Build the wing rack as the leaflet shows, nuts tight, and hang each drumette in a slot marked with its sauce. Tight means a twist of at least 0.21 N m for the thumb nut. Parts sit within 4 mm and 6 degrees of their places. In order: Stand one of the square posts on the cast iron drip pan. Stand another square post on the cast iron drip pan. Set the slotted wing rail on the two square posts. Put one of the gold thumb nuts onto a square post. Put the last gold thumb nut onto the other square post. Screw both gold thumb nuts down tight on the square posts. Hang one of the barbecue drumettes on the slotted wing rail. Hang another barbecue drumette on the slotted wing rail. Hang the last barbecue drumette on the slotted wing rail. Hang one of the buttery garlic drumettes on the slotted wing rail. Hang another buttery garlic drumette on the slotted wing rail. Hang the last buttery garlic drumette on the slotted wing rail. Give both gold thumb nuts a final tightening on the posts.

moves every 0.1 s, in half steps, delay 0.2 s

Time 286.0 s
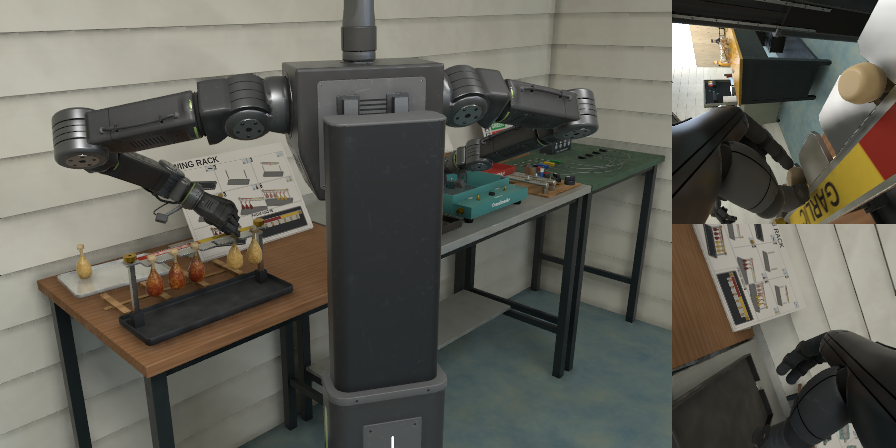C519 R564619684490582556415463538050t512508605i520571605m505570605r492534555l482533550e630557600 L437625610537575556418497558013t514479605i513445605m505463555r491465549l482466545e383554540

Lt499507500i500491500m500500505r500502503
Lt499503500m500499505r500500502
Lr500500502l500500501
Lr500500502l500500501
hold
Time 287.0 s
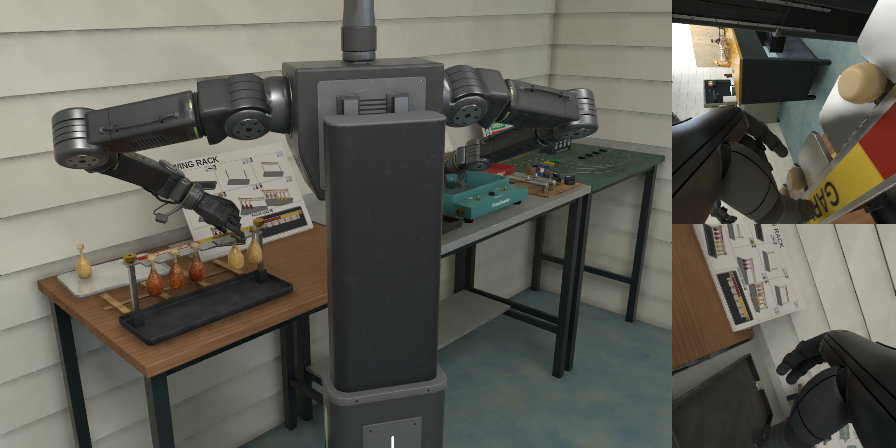C519 R564619685490582556415463538050t512508605i520571605m505570605r492534555l482533550e630557600 L437625610537575556418497558030t513490605i513432606m505464562r492466555l482467550e383554540

hold
L498494494
L489478481
L476460470498498502500
L458454475493486508500
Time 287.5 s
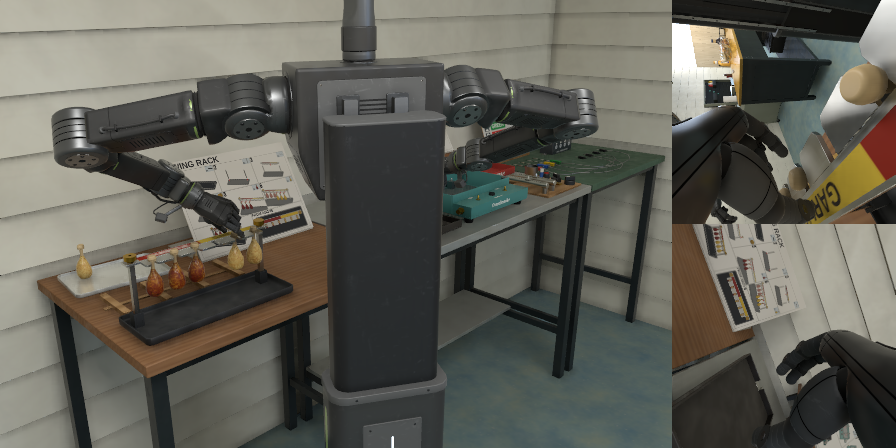C519 R564619685490582556415463538050t512508605i520571605m505570605r492534555l482533550e630557600 L436624609537575556418497558030t513490605i513432606m505464562r492466555l482467550e383553539

L440458492487474515500
L427468513480462523500
L416478528476454526500
L411486536476446528500
L409490538478444529500
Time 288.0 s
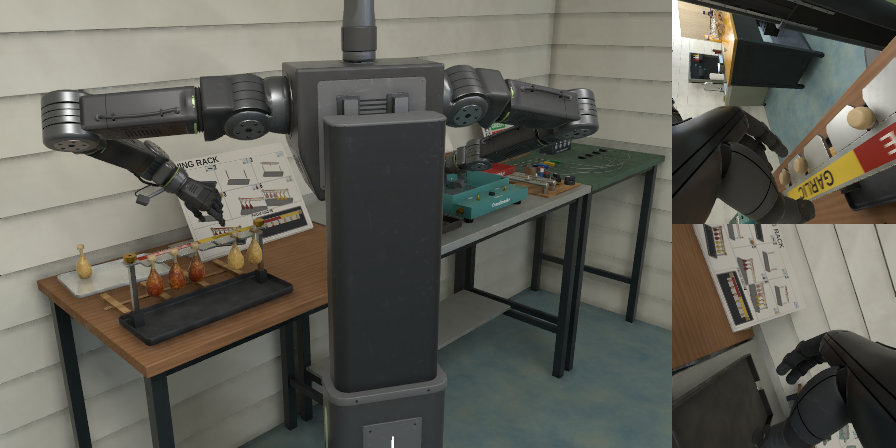C519 R564619684490582556415463538050t512508605i520571605m505570605r492534555l482533550e630557600 L420616609511585551407491536030t513490605i513432606m505464562r492466555l482467550e383544532

L409494538482442529500
L409498538486440527500
L409502538490438525500
L409504538494436524500
L409504538498436522500
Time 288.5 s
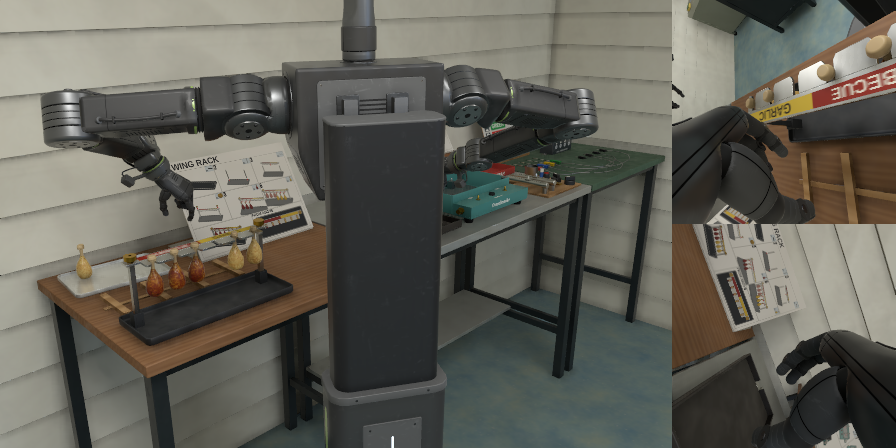C519 R564619684490582556415463538050t512508605i520571605m505570605r492534555l482533550e630557600 L400615617476590537403475498030t513490605i513432606m505464562r492466555l482467550e383545534

L409504540501436520500
L411504540505434516500
L413506540509434517500
L413506538515436515500
L415504540519436513500
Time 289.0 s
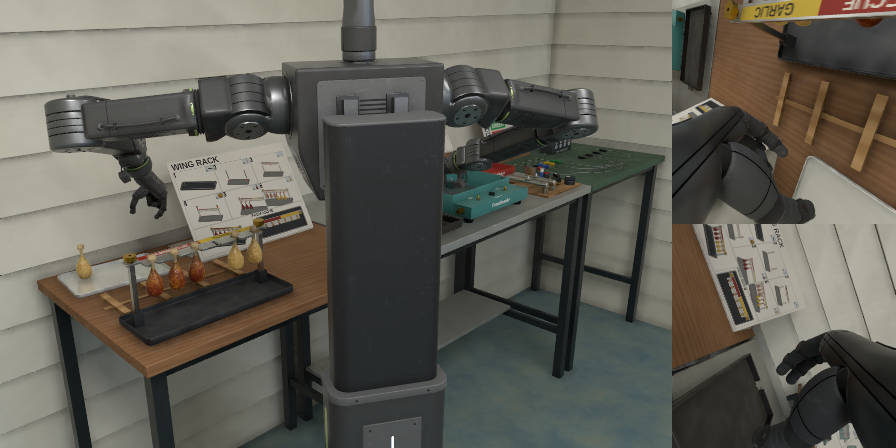C519 R564619685490582556415463538050t512508605i520571605m505570605r492534555l482533550e630557600 L376617627448584515424462447030t513490605i513432606m505464562r492466555l482467550e383549538

L417506540523438512500
L421508542527440510500
L423516541531442508500e504526532
L423524543536442505500e505530536
L427536543538446503500e509540539
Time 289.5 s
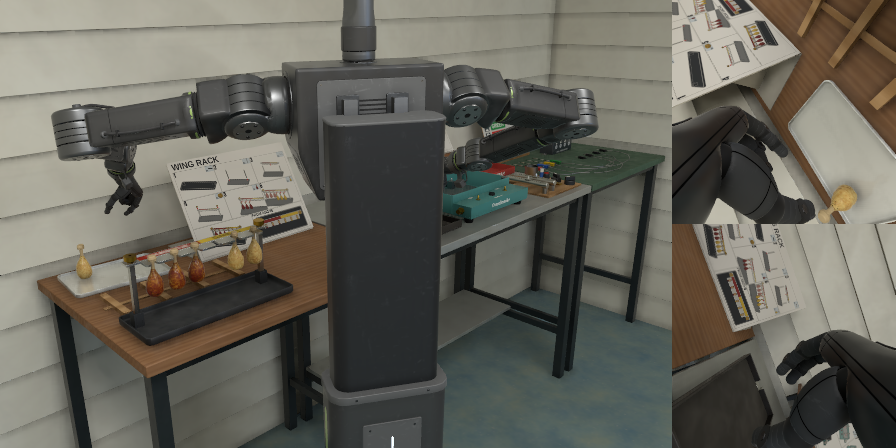C519 R564619684490582556415463538050t512508605i520571605m505570605r492534555l482533550e630557600 L357619636438579503461472412030t513490605i513432606m505464562r492466555l482467550e383554544

L431546543540450503500e513550545
L433558537536458503500
L438564530530468502500
L445562518520482501500
L455556507510492501500
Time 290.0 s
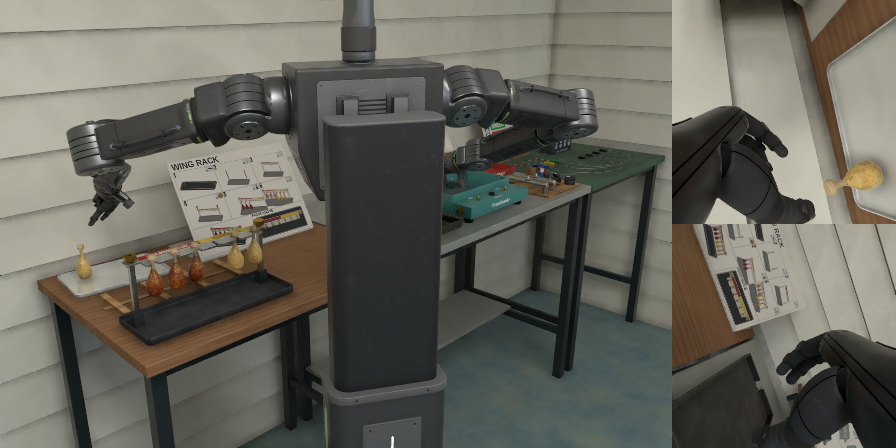C519 R564619685490582556415463538050t512508605i520571605m505570605r492534555l482533550e630557600 L342629644438578501492496400030t513490605i513432606m505464562r492466555l482467550e386564554

L474536502
L490516499
hold
hold
hold
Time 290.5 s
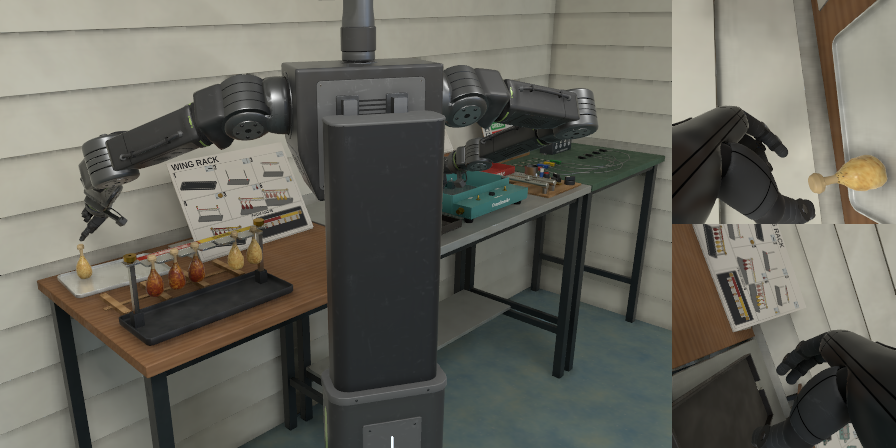C519 R564619685490582556415463538050t512508605i520571605m505570605r492534555l482533550e630557600 L336636645437578503496500400030t513490605i513432606m505464562r492466555l482467550e389569560

L494514498t500495500i500505500
L486528499
L480536501i500505500
L480532501t500496500i500506500
L482526499t500495500i500506500
L484518497i500506500
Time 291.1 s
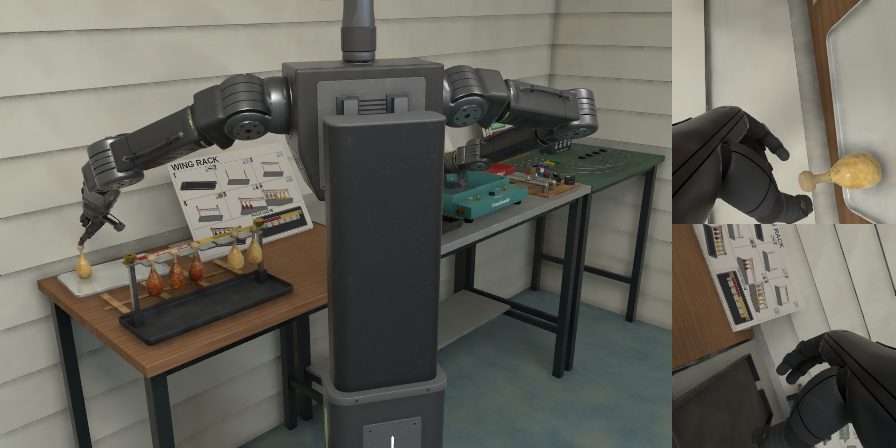C519 R564619685490582556415463538050t512508605i520571605m505570605r492534555l482533550e630557600 L333642646438578503496500400021t513485605i513438606m505464562r492466555l482467550e391572565

L490510497t500495500i500506500
Lt500495500i500506500
Lt500495500i500506500
Lt500495500i500507500
Lt500495500i501507500
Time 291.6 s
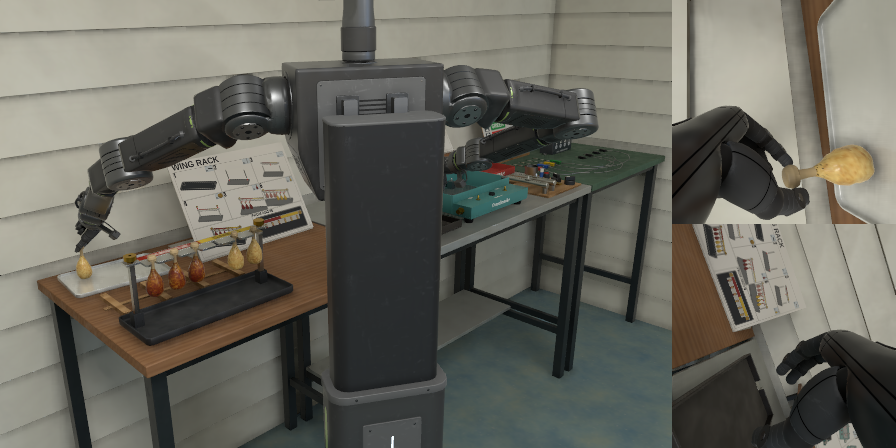C519 R564619685490582556415463538050t512508605i520571605m505570605r492534555l482533550e630557600 L330645646437578503496500400010t513478605i513448606m505464562r492466555l482467550e393573569

Lt500495499i501506498
Lt501489497i502511496m500500498r500500498l500500498
Lt501483494i502515493m500500497
Lr500500497
L502494498t501482495i503517494m500500497l501500498
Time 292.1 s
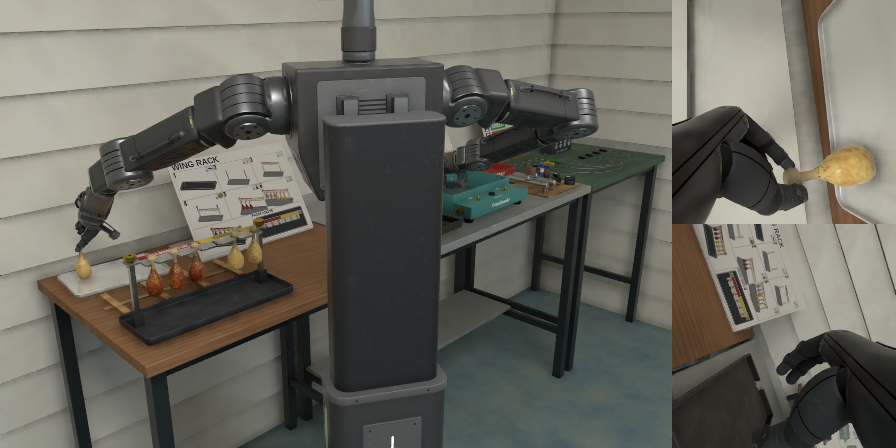C519 R564619685490582556415463538050t512508605i520571605m505570605r492534555l482533550e630557600 L330645646437578503496500400007t513476605i513450606m505464561r492466554l482467549e393573569

L502480498t502483495r500500498
L502462496m500500497r500500498l500500498
L502442496
L502432496i503517493m500500497r500500498l500500498
L502436498
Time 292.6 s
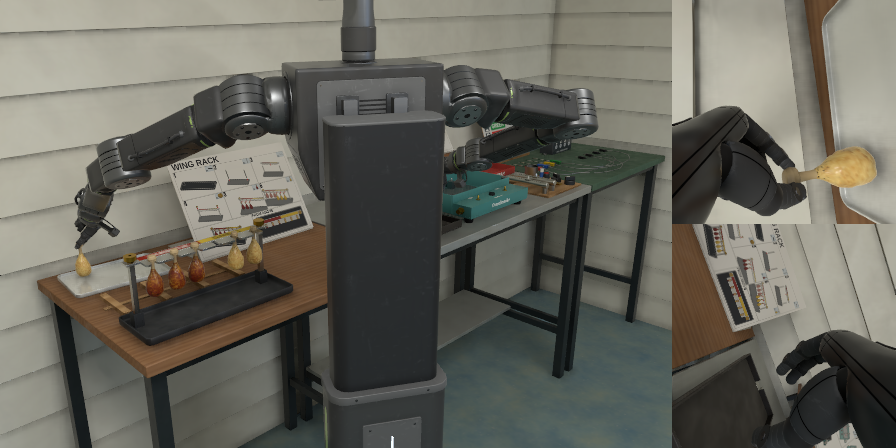C519 R564619685490582556415463538050t512508605i520571605m505570605r492534555l482533550e630557600 L330641646437578503496500400006t513475605i513450606m506463557r492466551l482467546e391570565

L504450498m500500498r500500498l500499498
L504470498
hold
Lm500499499r500499499l500499499
hold
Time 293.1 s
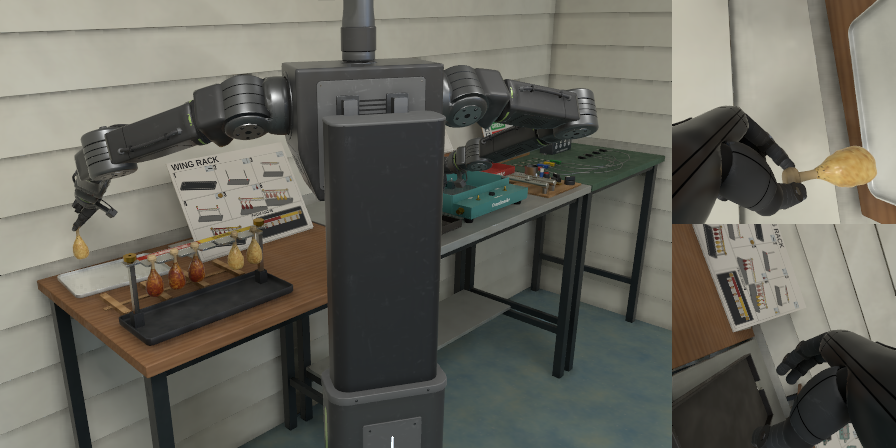C519 R564619685490582556415463538050t512508605i520571605m505570605r492534555l482533550e630557600 L330630646437578503496500400006t513476605i513451606m506463554r492466549l482466544e388565561

hold
L515470489500510500500
L529442480502520500500m500500499r500499499
L546416471502532500500
L557404464502538500500
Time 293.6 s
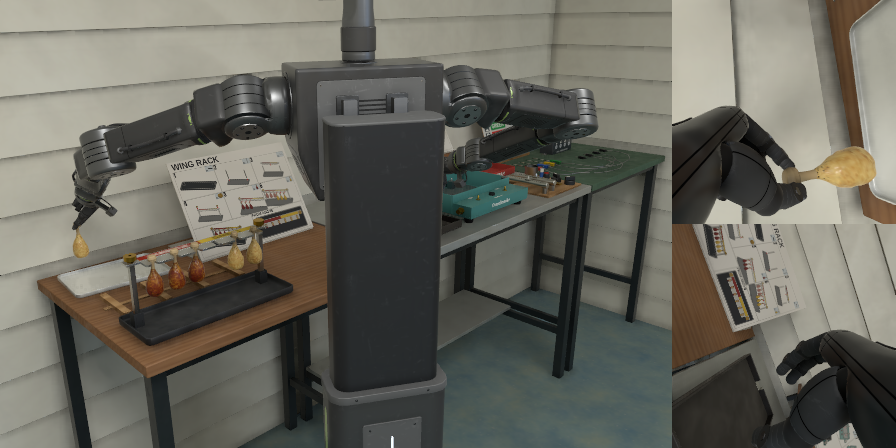C519 R564619685490582556415463538050t512508605i520571605m505570605r492534555l482533550e630557600 L332626645437578506490500400006t513476605i513451606m506462553r492465547l482465543e386562557

L567400459500544500500
L575404455500548498500
L586416452500554498500
L594430447502558498500
L602450443502560498500
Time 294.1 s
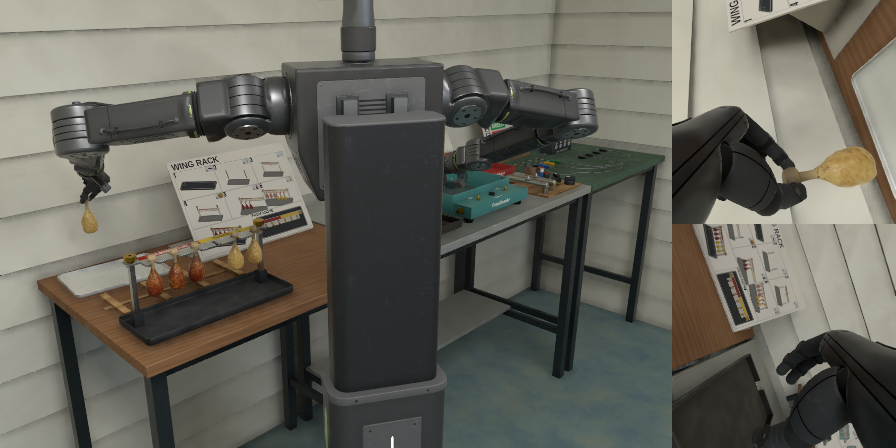C519 R564619684490582556415463538050t512508605i520571605m505570605r492534555l482533550e630557600 L345607638441577524462500408006t513476605i513451606m506462552r492465547l482465543e383547537

L607466439502560496500
L609480440502560496500
L611488440502560496500
L611492440502560498500
L611492440500560498500
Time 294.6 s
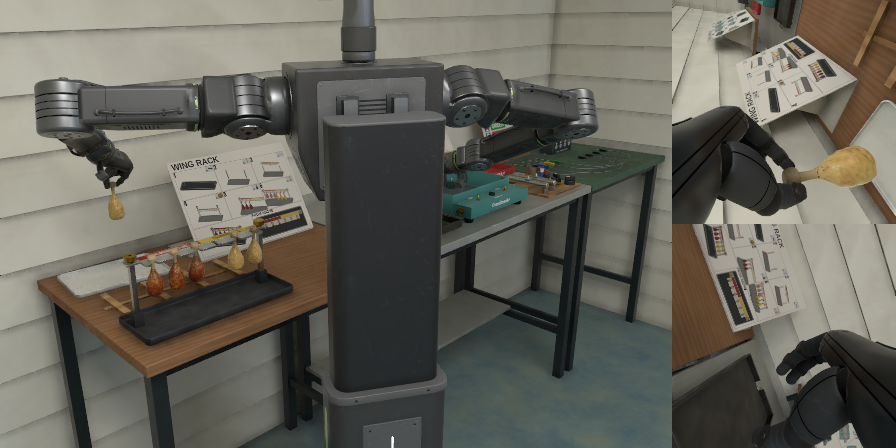C519 R564619684490582556415463538050t512508605i520571605m505570605r492534555l482533550e630557600 L369598625458577548425501434006t513476605i513451606m506462552r492465547l482465543e386537522

L611494438500560498500e515500461
L609494438500562498500e512502469
L609494440502562496500
L609494440502560496500
L608496442500560498500
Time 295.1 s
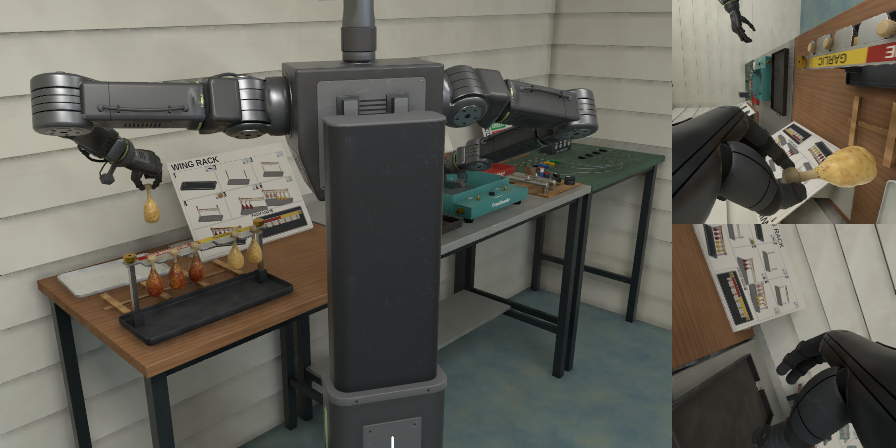C519 R564619684490582556415463538050t512508605i520571605m505570605r492534555l482533550e630557600 L394597612485577562403501474006t513476605i513451606m506462552r492465547l482465543e389535513

L610494442500560498500
L610494442500562498500
L608500442500560498500
L600522445500556498500
L590548450500550498500
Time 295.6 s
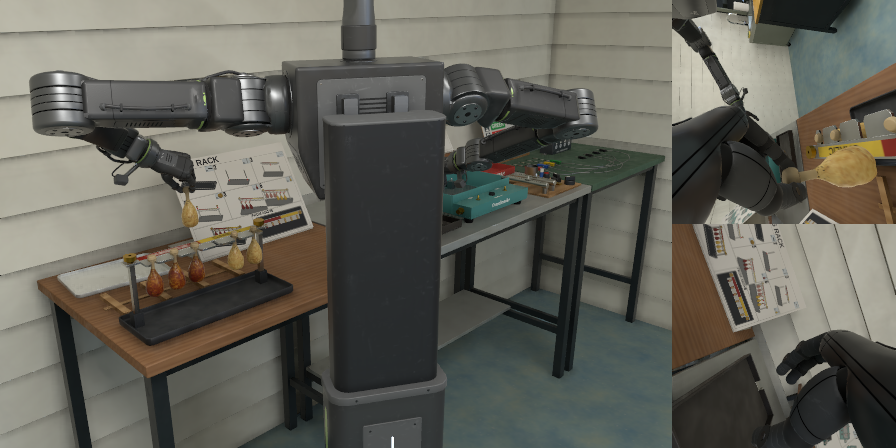C519 R564619684490582556415463538050t512508605i520571605m505570605r492534555l482533550e630557600 L422596598518576563403502524006t513476605i513451606m506462552r492465547l482465543e390535510

L569580463500538498500
L548600473500526498500
L523606492500516500500
L504598504500510500500
L485576519500506502500
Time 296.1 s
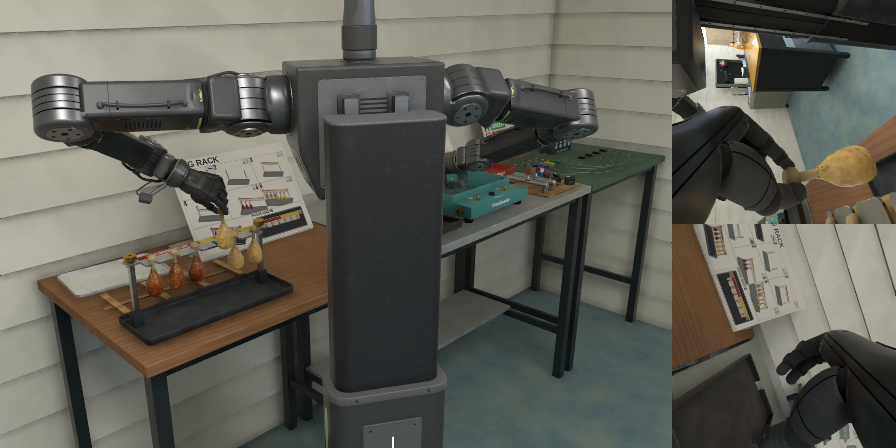C519 R564619684490582556415463538050t512508605i520571605m505570605r492534555l482533550e630557600 L436611591534575556413503549006t513476605i513451606m506462552r492465547l482465543e386540521

L474550528
L472524530
L474508528
L476500524
L476498522
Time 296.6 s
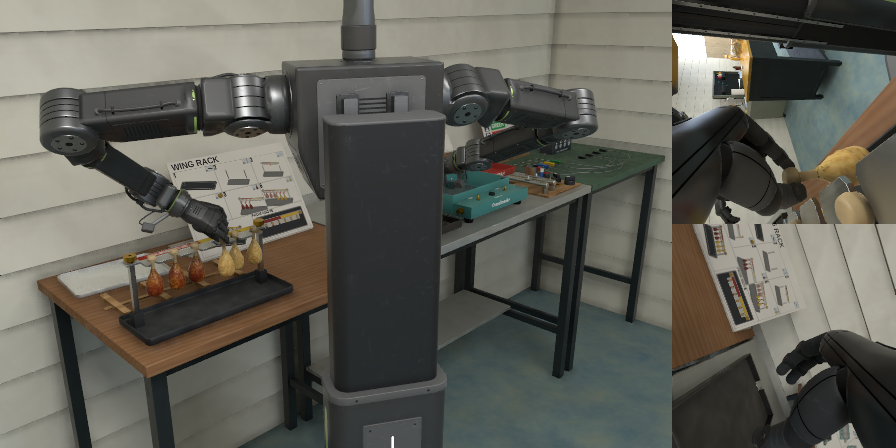C519 R564619685490582556415463538050t512508605i520571605m505570605r492534555l482533550e630557600 L432625596536575555415503552006t513476605i513451606m506462552r492465547l482465543e383545531

L483502517500500500500
L489506513
L494506506
hold
L500500498
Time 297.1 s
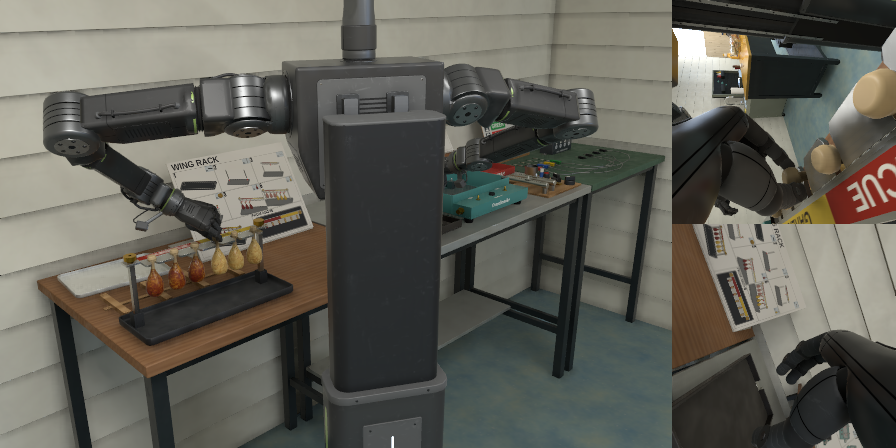C519 R564619685490582556415463538050t512508605i520571605m505570605r492534555l482533550e630557600 L428625601536575555415503552006t513476605i513451606m506462552r492465547l482465543e383547534

hold
hold
L500500500
L498502500
L498502500
hold
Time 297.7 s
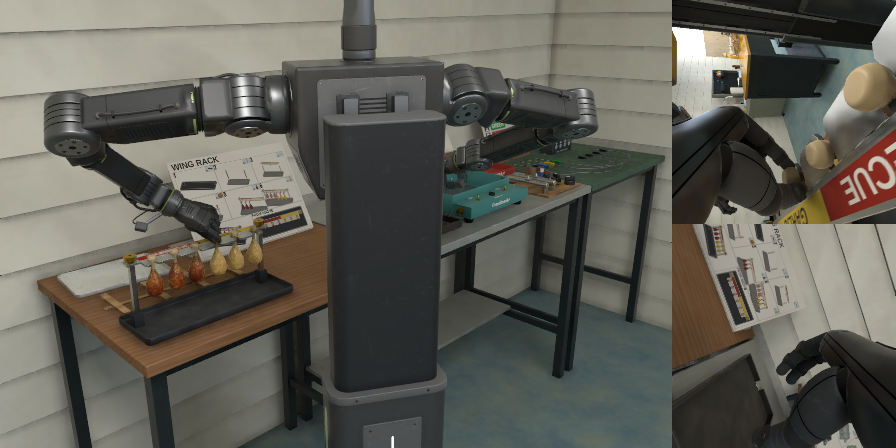C519 R564619684490582556415463538050t512508605i520571605m505570605r492534555l482533550e630557600 L428626601536575555415503552006t512475605i513451606m506462552r492465547l482465543e383547534

Lt505483495r499499500
hold
hold
Lt502491498i501509497
Lt499500500i500501500r501500500
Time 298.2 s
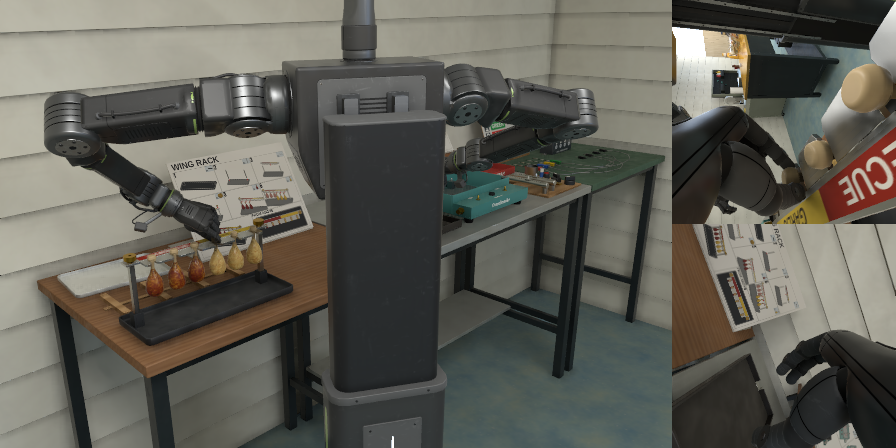C519 R564619684490582556415463538050t512508605i520571605m505570605r492534555l482533550e630557600 L428626601536575555415503552006t512475605i513450606m506462552r491464547l482465543e383547534

Lt500501500i500499500
Lt500502500i500499500
Lt501502500i500499500
Lt501503500i500498500
Lt502508500i500490499m500501504r500502502l500501502
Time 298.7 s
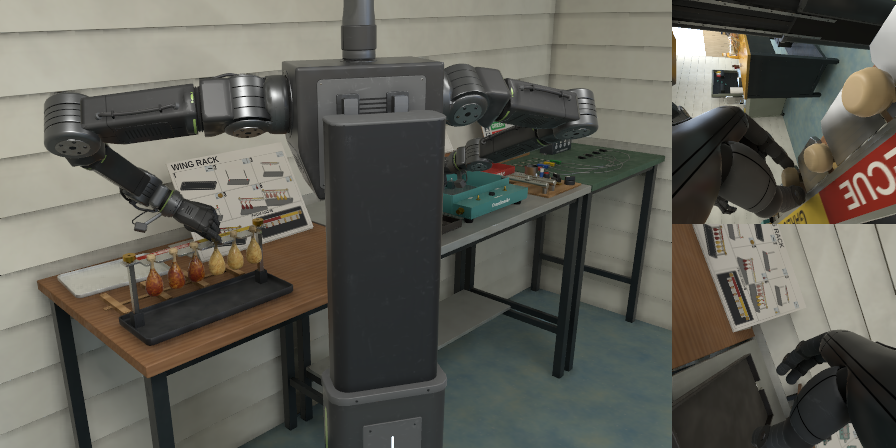C519 R564619684490582556415463538050t512508605i520571605m505570605r492534555l482533550e630557600 L428626601536575555415503552010t510478605i513448606m506462552r492464547l482465543e383547534

Lt503515500i500485499m500501503r500502503
Lt503519499i500486499m500501506r499501505l500502504
Lt504516499m500500505l500500503
Lt504512499i500497500m499500505r500500502l500500503
Lm499500504r500500502
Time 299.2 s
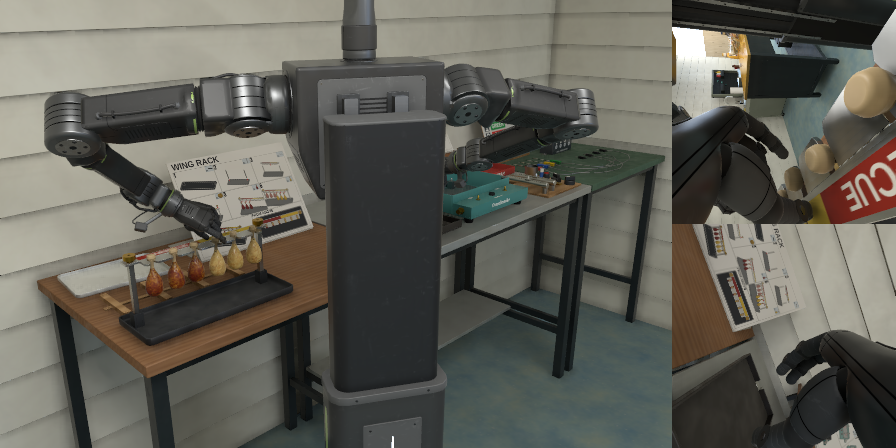C519 R565619684490582556415463538050t512508605i520571605m505570605r492534555l482533550e630557600 L428626601536575555415503552034t511495604i513432605m506464559r492466552l481467547e383547534

Lt504503499m500500502
Lt504500500r500500502l501500501
Lt504498500r500500502
Lt504497501
Lt504496501l500501501
Lt504495501
Lt504495501
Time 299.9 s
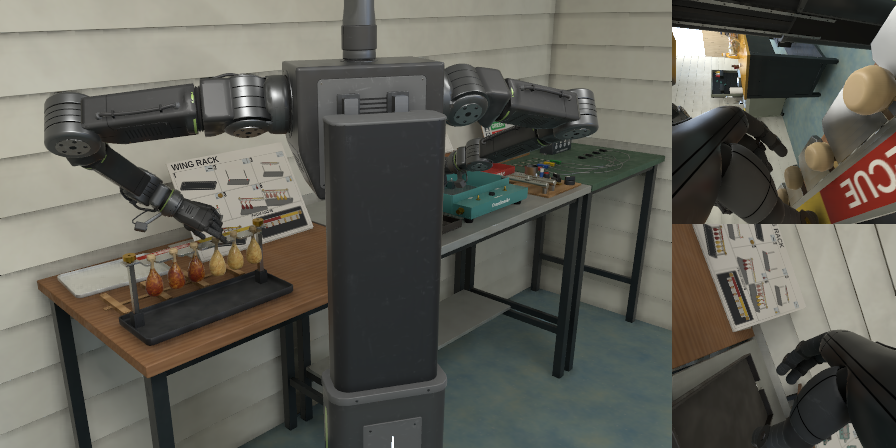C519 R564619684490582556415463538050t512508605i520571605m505570605r492534555l482533550e630557600 L428626601536575555415502552038t512498604i513431605m505464562r492466555l482466549e383547534

Lt504495500
Lt504495500
L502502500t504495500
hold
Lt504495501
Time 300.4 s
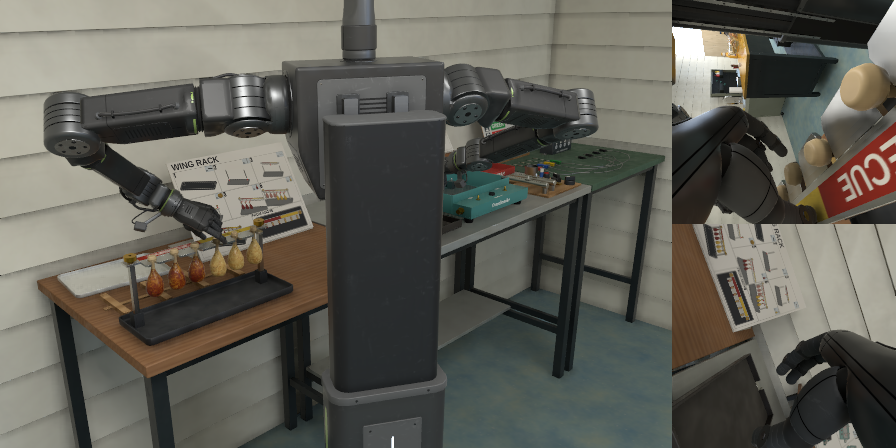C519 R564619684490582556415463538050t512508605i520571605m505570605r492534555l482533550e630557600 L427626601536575555415502552033t512493605i513431605m505464562r492466555l482467550e383547534

Lt504495501
Lt504495501
hold
Lt505495500
L502502498
Lt505495500
L497492490t505495500
L490472477
L481446463498498498500
L477420454498494498500t498501500
L476402448498488496500t497501500
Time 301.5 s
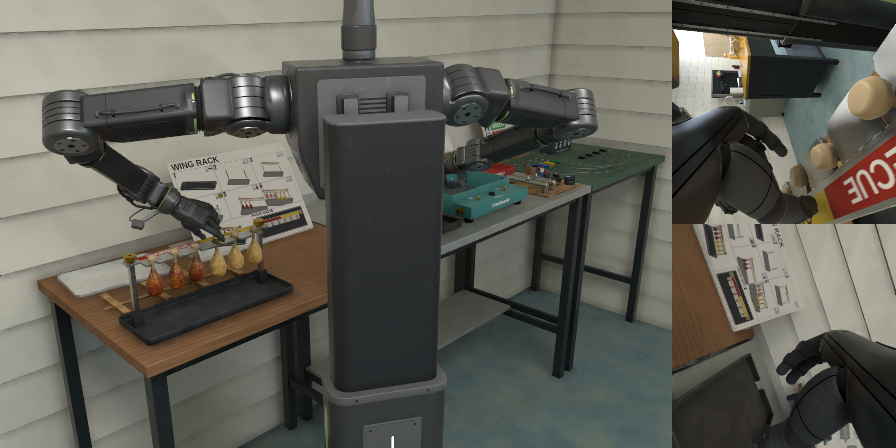C519 R564619685490582556415463538050t512508605i520571605m505570605r492534555l482533550e630557600 L426621598536576555415503552028t517488605i513431605m505464562r492466555l482467550e384544529

L478392444497480492500t497502500e537452400
L475406432495472488500t498501500e550454391
L468432414491462485500e567470380
L459462395491452483500e585488372
L456484385489448481500e599508371
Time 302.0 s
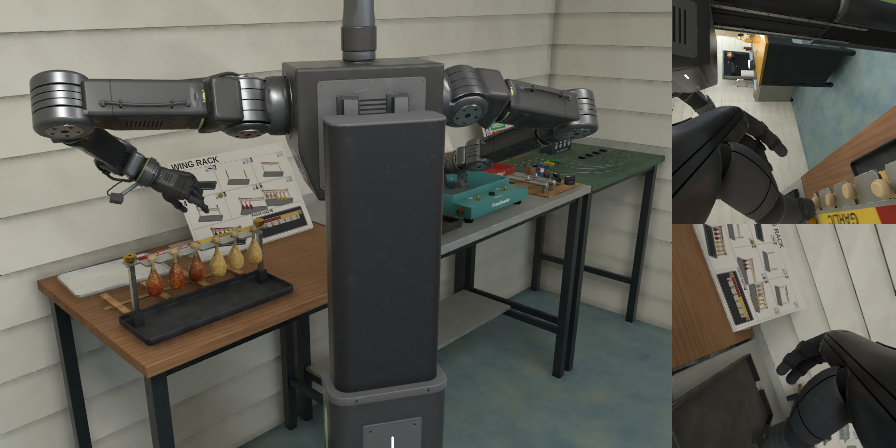C519 R564619685489582556415463538050t512508605i520571605m505570605r492534555l482533550e630557600 L418600582528576558406511532030t513490605i513431605m505464562r492466555l482467550e393533505

L456500381489446479500e602510389
L458510381489446479500
L460530389489450481500
L463556401489454483500
L469572422491464487500
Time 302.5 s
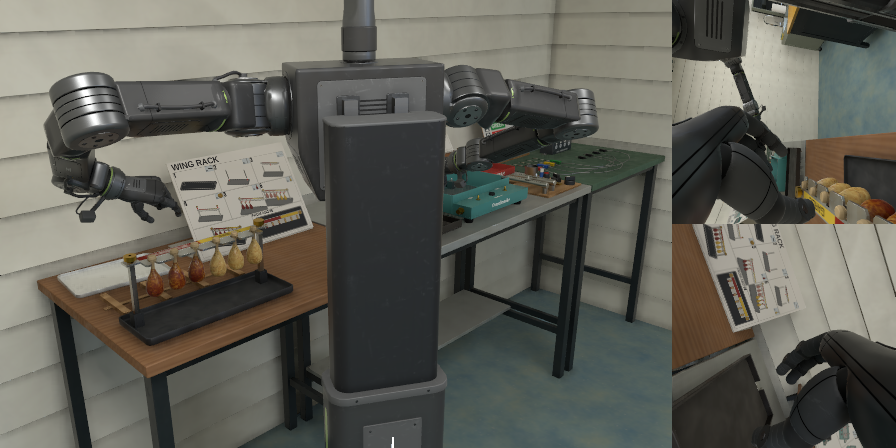C519 R564619684489582556415463538050t512508605i520571605m505570605r492534555l482533550e630557600 L409601559516577562403525494030t513490605i513431605m505464562r492466555l482467550e415534482

L478570444493474489500
L488552467
L495528484498494498500
L498510494
hold
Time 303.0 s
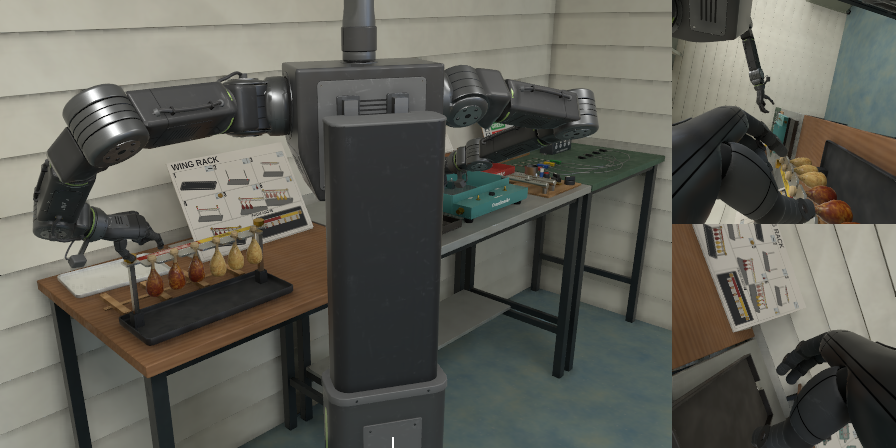C519 R564619684490582556415463538050t512508605i520571605m505570605r492534555l482533550e630557600 L404614547510578561408531475030t513490605i513431605m505464562r492466555l482467550e419539479

hold
hold
Ri500501500
Rt500496500i499505501m499490496
Rt500489500i496512500m499475483
Rt500484499i494515499m500470468
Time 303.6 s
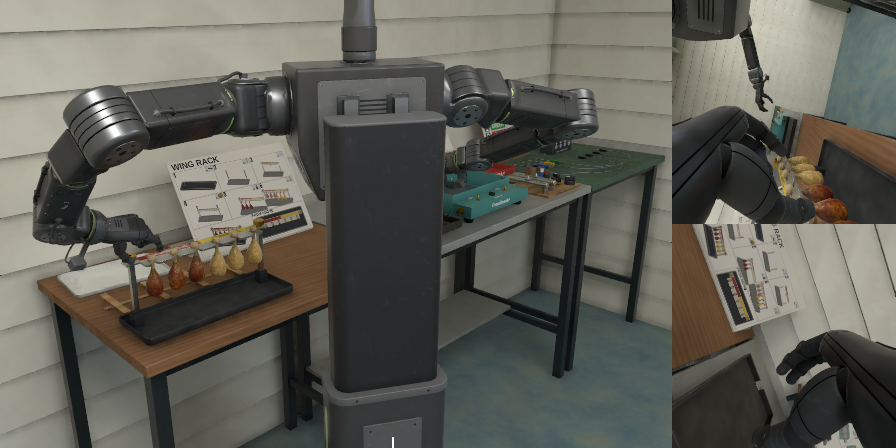C519 R564619684490582556415463538051t512506605i519575606m505563603r492534555l482533550e630557600 L404614547510579561408531475030t513490605i513431605m505464562r492466555l482467550e419539479

Rt500486499i494512498m501479467
Ri497506498
hold
Rm500499495
Rt500499500m500500496
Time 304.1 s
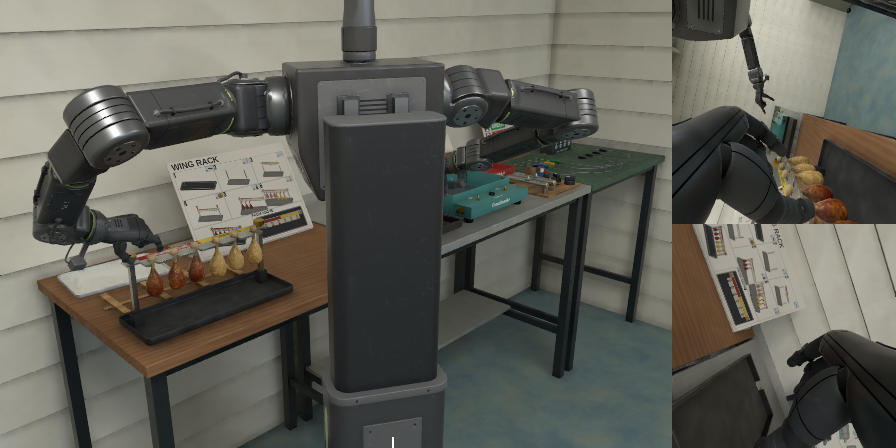C519 R564619684490582556415463538060t513490603i513589604m505537567r492534555l482533550e630557600 L404614547510579561408531475030t513490605i513431605m505464562r492466555l482467550e419539479

hold
hold
hold
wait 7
R496498496t500501500i500498501
R473496480502494498500t500505502i500489502
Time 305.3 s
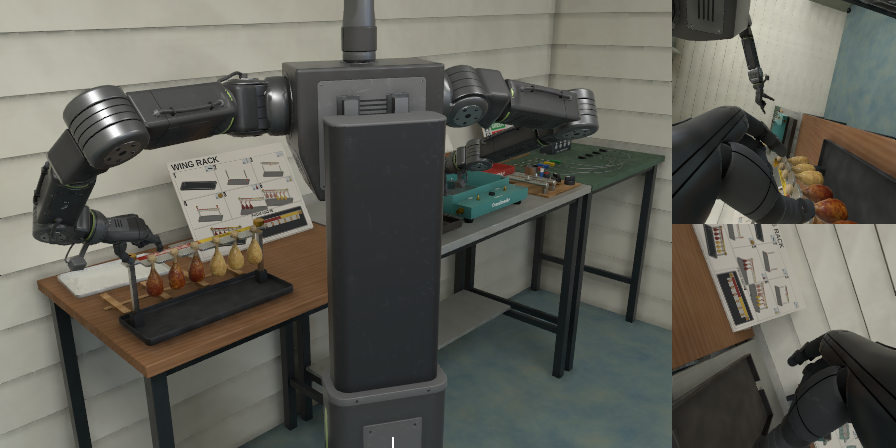C519 R564619684490582556415463538061t512489603i513589604m505537563r492534555l482533550e630557600 L404614547510579561408531475030t513490605i513431605m505464562r492466555l482467550e419539479

R447492460506486496500t500504501i500490501
R420490440508478495500t500508501
R407490429511476493500i500495500
R399492425511474493500t500505500i500493500
R397494423511474493500t500504500
